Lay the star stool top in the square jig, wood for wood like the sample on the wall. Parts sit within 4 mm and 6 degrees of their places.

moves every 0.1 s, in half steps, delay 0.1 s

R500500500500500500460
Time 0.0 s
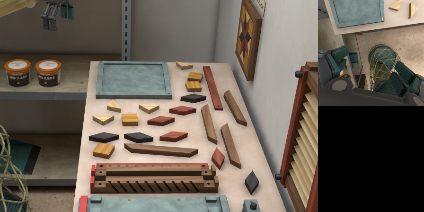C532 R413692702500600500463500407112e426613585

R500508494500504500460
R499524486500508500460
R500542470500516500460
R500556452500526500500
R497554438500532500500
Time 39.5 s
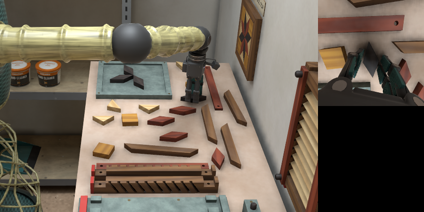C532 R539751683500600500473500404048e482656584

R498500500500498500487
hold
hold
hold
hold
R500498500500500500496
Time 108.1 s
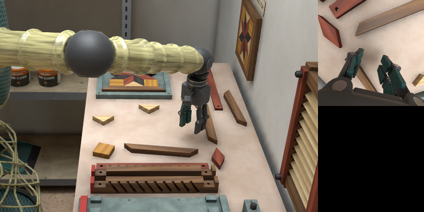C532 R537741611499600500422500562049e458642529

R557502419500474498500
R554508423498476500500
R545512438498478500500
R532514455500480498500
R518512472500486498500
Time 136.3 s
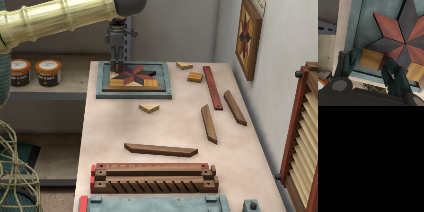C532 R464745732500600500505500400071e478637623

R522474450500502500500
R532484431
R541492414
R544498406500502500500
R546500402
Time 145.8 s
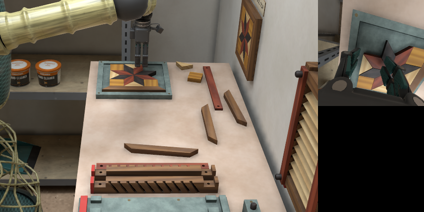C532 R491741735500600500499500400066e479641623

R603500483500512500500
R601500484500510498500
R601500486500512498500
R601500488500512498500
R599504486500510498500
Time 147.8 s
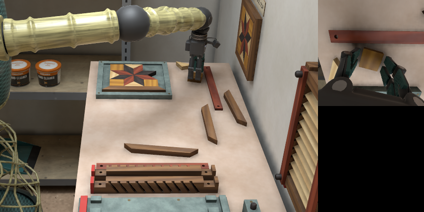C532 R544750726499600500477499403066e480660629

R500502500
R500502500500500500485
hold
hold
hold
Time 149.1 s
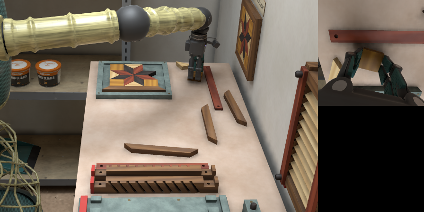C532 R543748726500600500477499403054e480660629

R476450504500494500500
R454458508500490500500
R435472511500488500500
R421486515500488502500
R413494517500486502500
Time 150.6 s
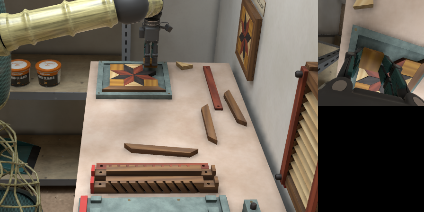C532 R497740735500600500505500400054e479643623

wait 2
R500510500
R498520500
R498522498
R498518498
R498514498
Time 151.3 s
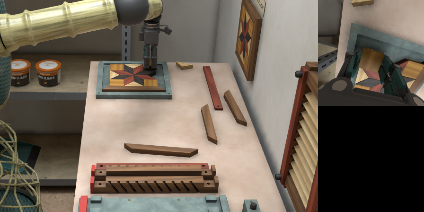C532 R497744735500600500505500400054e479645623

R498510498
R498504498
R498502498
hold
R500500500498500500517
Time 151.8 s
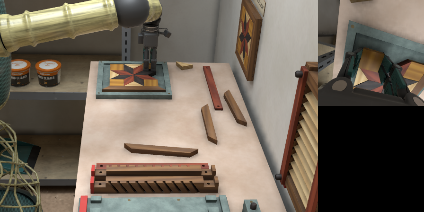C532 R496746735500600500505500400054e480646623

hold
R500500500
hold
hold
hold
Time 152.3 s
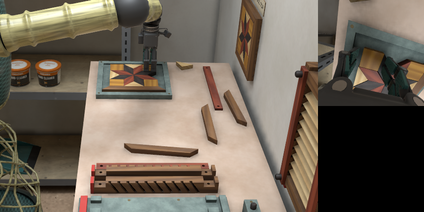C532 R497746735500600499505499400071e479646624

R510484505500504500473
R523472510500508500500
R544474520500516500500
R563484529500522500500
R577494536500522500500e492516547
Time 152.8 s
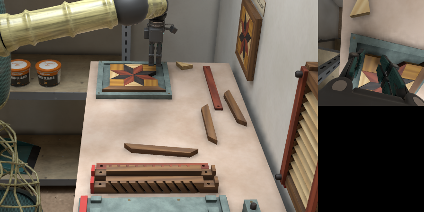C532 R504741738499600499496499400044e479645626

R586498541502522498500
R584502541502524498500
R579508538500524498500
R567512531500520498500
R550516524500518498500
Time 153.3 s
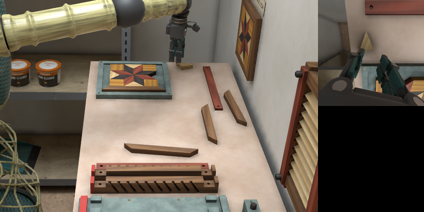C532 R528742749499600499472499404044e475656645

R531512513502512498500
R517510507502506498500
hold
hold
hold
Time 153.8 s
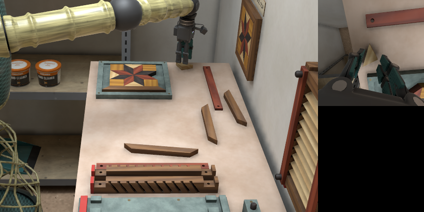C532 R532744751499600500466500406044e474660649

hold
R500512500
R500524500
R498526500
R500520500
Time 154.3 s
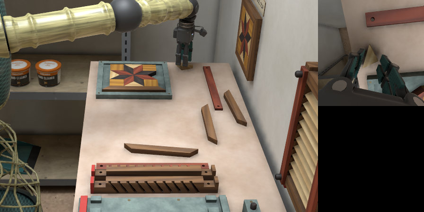C532 R532748751499600500466500406044e474662649

R500510500
R500504500
hold
R500500500500500498485
hold
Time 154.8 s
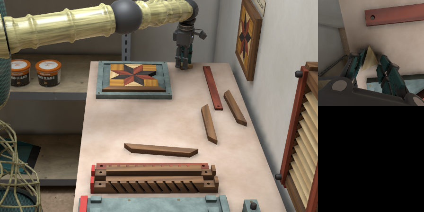C532 R532750751500600500466500406044e474663650

hold
hold
hold
R498500500500500500496
hold
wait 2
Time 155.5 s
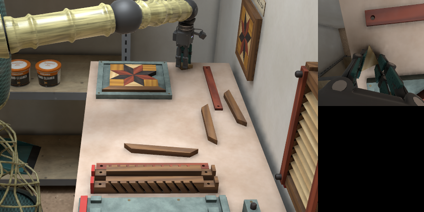C532 R532750751500600500467500406033e474662649

R500484500
R500468498500502500500
R494454495500508500500
R487450489500514500500
R482458479500524500500
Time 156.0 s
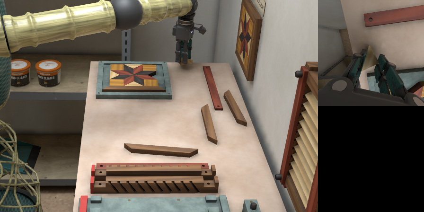C532 R531743750501600500462500407033e474658648

R476474472500532502500
R469486466500536502500e509460459
R465496463500536502500e506458453
R461498461500536502500e508468455
R463500461500536502500e506470455
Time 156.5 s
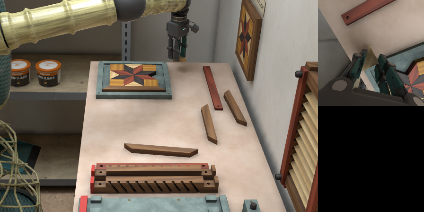C532 R522737740501600500433501426033e477645634

R465500461500536502500
R463500463498536502500
R465498463498536502500
R463500461500536502500
R465498461500536500500
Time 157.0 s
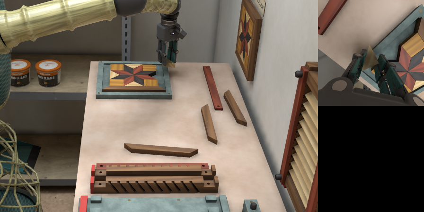C532 R513738731500600500413500451033e477638625

R465500463500536500500
R465498465500536502500
R465500467500536502500
R473504470498532502500
R480510478498526502500
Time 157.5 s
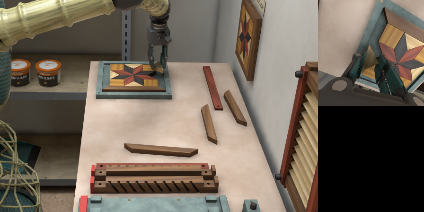C532 R503738720500600500401500486033e476628615

R487512489500518500500
R494508495500510500500
hold
hold
hold
R500508502
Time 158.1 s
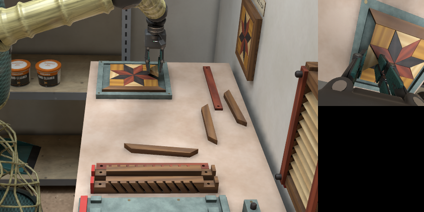C532 R501740718500600500400500495033e476627614

R500518502
R498522500
R496520500
R496514500
R496510500
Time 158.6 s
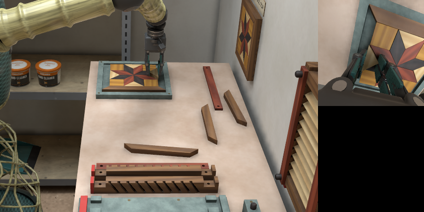C532 R501744718500600500400500495033e477630615

hold
R498502500
R498500500
R498500500500500500518
hold
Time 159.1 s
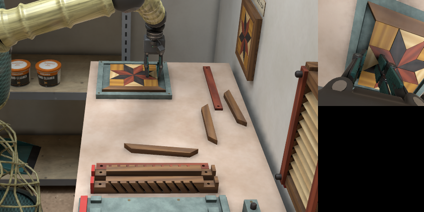C532 R500746718500600500400500495033e477630615

hold
hold
hold
hold
R501486490500506500488
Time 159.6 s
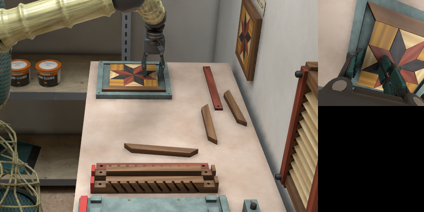C532 R500746718500600500400500495051e477630615

R500472474500514500500
R502474452500524500500e491464463
R504486431500532500500
R505494417500534500500
R506498409500536500500
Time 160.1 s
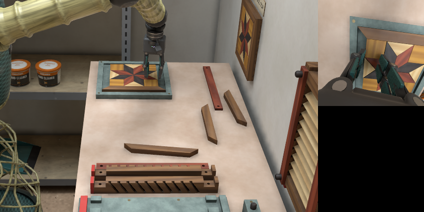C532 R501741704500600500402500519039e475622603

R504500405498536502500
R506498405498536502500
R506500407500536500500
R506500405500536500500
R504500405498534500500
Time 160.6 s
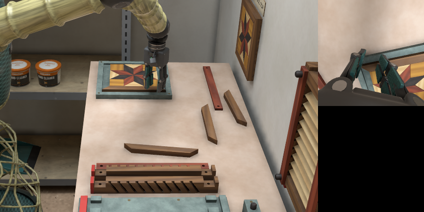C532 R502741680500600501412500548039e472617586

R506498407498534500500e477476436
R506500407500536500500e475478436
R506500407500536500500
R504500405498534500500
R506498407498534500500
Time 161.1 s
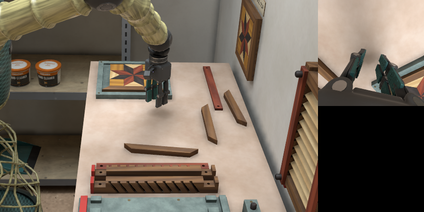C532 R504741651500600500436500577039e463611563

R506498407498536502500
R506498407500536500500
R506500405500536500500
R504500405498536500500
R504500407498534500500
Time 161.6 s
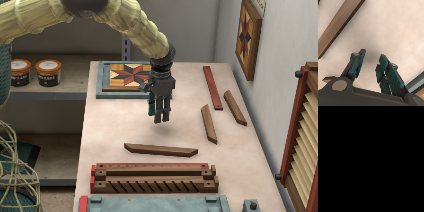C532 R505741627500600501464499593039e456609548

R506500409498534500500
R506502409498536500500
R507506415500536500500
R504510433500530500500
R504514450498526500500
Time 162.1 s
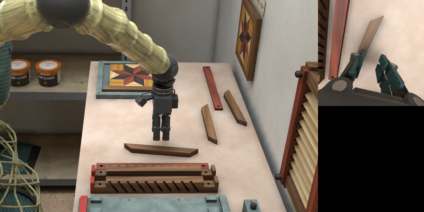C532 R507742600500600501499499600039e444610529

R503512470498518500500
R501508486498510500500
hold
R500500500
R500498502500500500500
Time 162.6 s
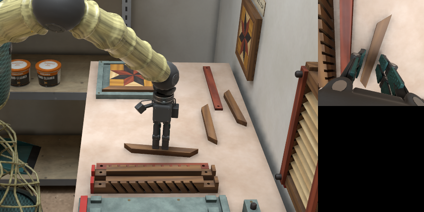C532 R507744596500600500508500600039e444610528

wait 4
R500500502
hold
hold
hold
R498510502
R498522502
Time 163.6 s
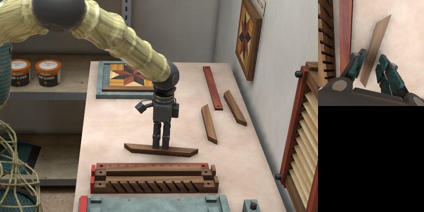C532 R507745596500600500508500600039e444610528

R500524502
R500520502
R498510502
R498504500
hold
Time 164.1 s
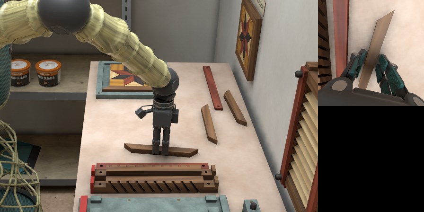C532 R507750596500600500508500600039e446612530

hold
R500500502500500500485
hold
hold
hold
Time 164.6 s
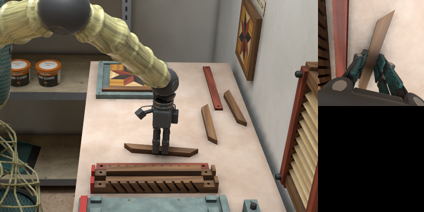C532 R507750596500600500508500600027e446612530

hold
R500500500500500500496
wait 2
R498484502
R498468504500498500500
R493454513500492500500
R486448527500486500500
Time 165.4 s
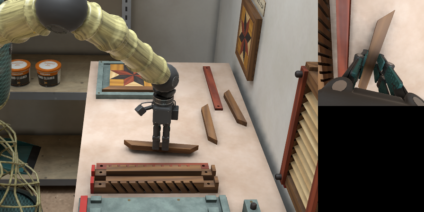C532 R506744597500600500506500600027e444610528

R478458548500476500500
R470472569500468500500e509476533
R463488581498466500500e522480548
R459494590500464500500e526486552
R457498592500464500500e531492554
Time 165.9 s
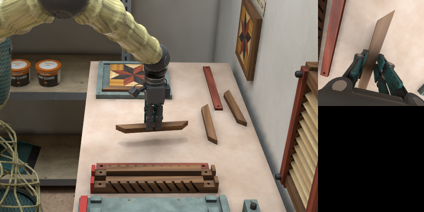C532 R498737616500600499477501597027e447604538

R455500592500466502500e531494556
R457500592502466502500e529494560
R458500594502464500500e529496562
R457498592502464500500
R457500592500464500500
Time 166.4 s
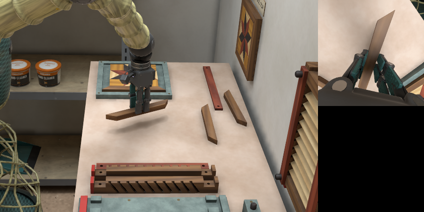C532 R486737642500600499445501584027e455602556

R457500592500464500500
R458498594502466502500
R457498592502466502500
R459500590500466500500
R459500592500464500500
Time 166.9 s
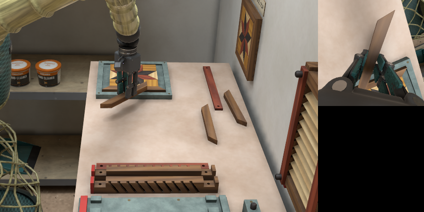C532 R475737668500600499421501561027e463602577

R458500594502464500500
R457500592502466500500
R457500590500466502500
R457498592500464502500
R459500590502464500500
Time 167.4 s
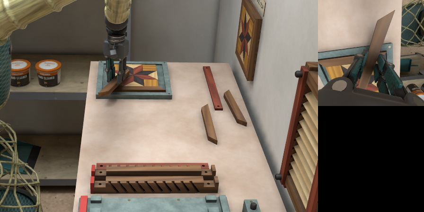C532 R463737694499600499405500530027e467606599

R459500588502466500500
R461500582502466500500
R470506569500468500500
R478510552500474500500
R485510531502482500500e500510530
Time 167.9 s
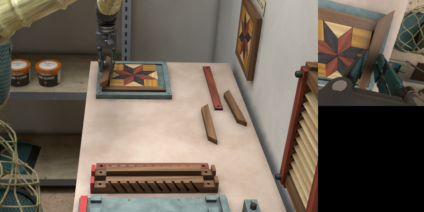C532 R454739714500600499400500500027e469611618

R491506513502490500500
R496502504
hold
hold
hold
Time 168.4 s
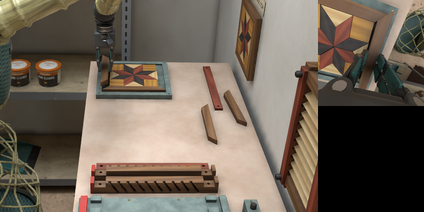C532 R453740716500600499400500495027e469612620

hold
hold
hold
R500500498
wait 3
R500508502
R502516502
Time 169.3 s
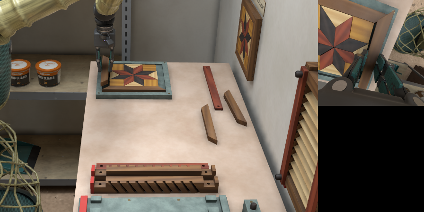C532 R453740716500600500400500495027e469612620

R502518500
R504514500
R504510500
R504506502
R502504502
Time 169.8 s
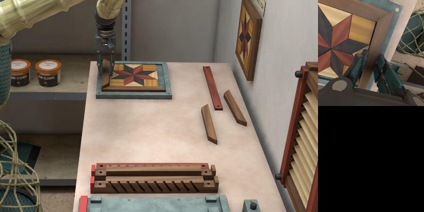C532 R454744716500600499400500495027e470614621

R500506500
hold
R500502500
hold
hold
hold
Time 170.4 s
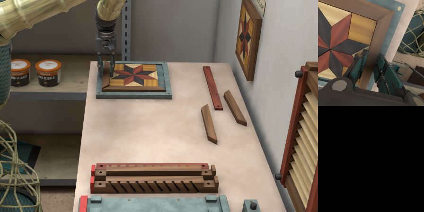C532 R454745716500600499400500495027e470615621

hold
hold
hold
R500500500500500500517
hold
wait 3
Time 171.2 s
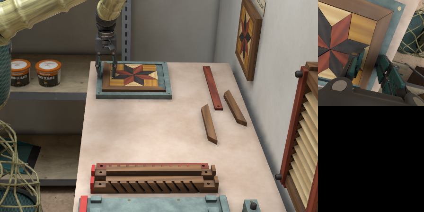C532 R454745716500600500400500495044e470615621

hold
R509486493500500500494
R521472482
R539474467
R556486455
R572496446
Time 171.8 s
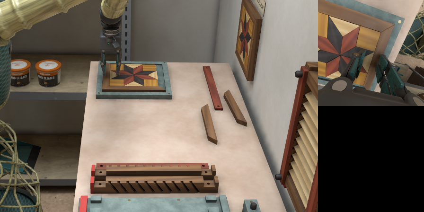C532 R463741709500600500400500495038e471614611

R577500439
R579500435
R579498435
R581500437500500498500
R581500437
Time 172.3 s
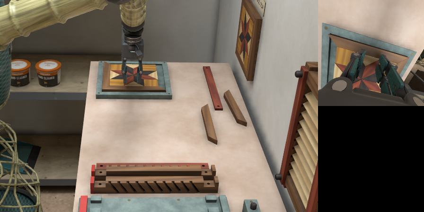C532 R485741691500600500400500495038e473618591

R581498437
R581498437
R581500437
R579502437
R581500437
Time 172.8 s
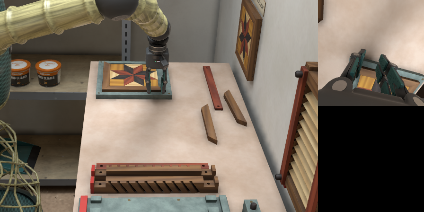C532 R507741673500600500400500495038e472623575

R581498437
R581498437
R581500437
R579500437
R581500437
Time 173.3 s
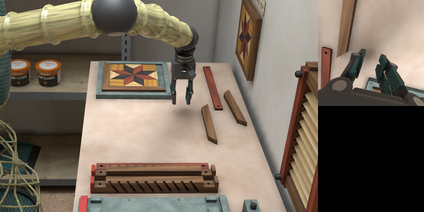C532 R530741655500600500400500495039e472629565

R577502441
R572508444
R558512455
R545514466
R526512480
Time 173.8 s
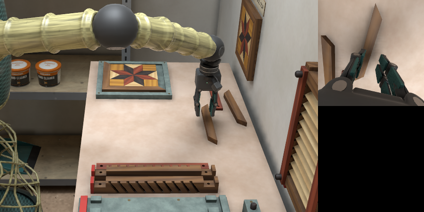C532 R548743641500600500400500495038e473636561

R513508491
hold
R500500500
Re498492502
hold
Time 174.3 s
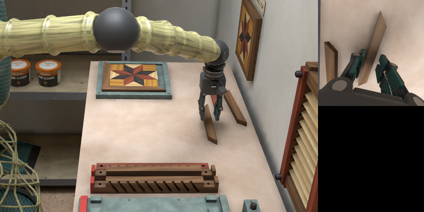C532 R549745640500600500400500495038e473637561

hold
hold
hold
R500512500
R500522502
R500524502
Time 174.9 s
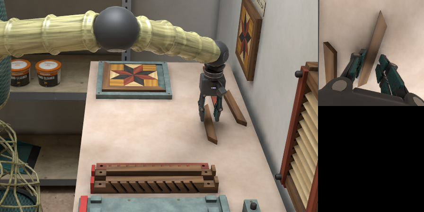C532 R549747640500600500400500495038e474638562

R500518500
R500512500
R500506502
hold
hold
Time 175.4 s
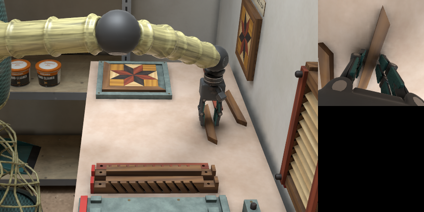C532 R550750640500600500400500495039e474640562

R498498500500500500485
hold
hold
hold
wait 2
R500484500
